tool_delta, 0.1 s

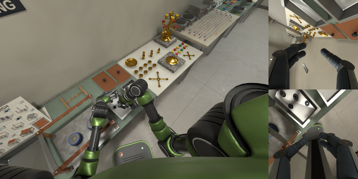R -41 662 278, 3 100 1, 99 -3 13, 31, tips 0 -25 145, 12 24 147, -12 24 146. L -163 700 417, 42 41 81, -90 31 31, 37, tips 0 28 145, 12 -26 147, -12 -26 147. Base. Camera 930, 0 85 53, 100 0 0

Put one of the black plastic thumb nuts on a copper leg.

R500500500500500500501t500500500i500500500m500500500 L510507508497495442501t500500500i500500500m500500500 B500500500
